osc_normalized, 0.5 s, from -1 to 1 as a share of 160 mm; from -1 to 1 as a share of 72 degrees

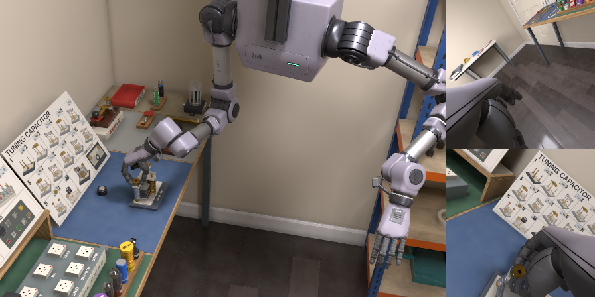R 372 -345 105, 0 1 -100, 30 -95 -1, 18, tips 16 30 124, 22 64 125, 5 63 125, -12 42 56, -28 39 51. L 329 450 127, 0 0 -100, -100 0 0, 96, tips 15 12 123, 26 -105 124, 5 -106 125, -16 -106 122, -40 -102 103. Base. Camera 1492 469 1158, -76 -34 -56, -43 90 4

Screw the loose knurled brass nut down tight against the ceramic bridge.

[0.003, 0.000, 0.000, -0.002, -0.001, -0.384, 0.57, -0.001, -0.073, 0.013, 0.003, 0.042, 0.008, 0.000, 0.045, 0.016, -0.001, 0.003, -0.005, -0.002, 0.002, -0.005, 0.000, 0.000, 0.000, 0.000, 0.000, 0.000, -1.00, 0.000, 0.000, 0.000, 0.000, 0.000, 0.000, 0.000, 0.000, 0.000, 0.000, 0.000, 0.000, 0.000, 0.000, 0.000, 0.000, 0.000, 0.000]
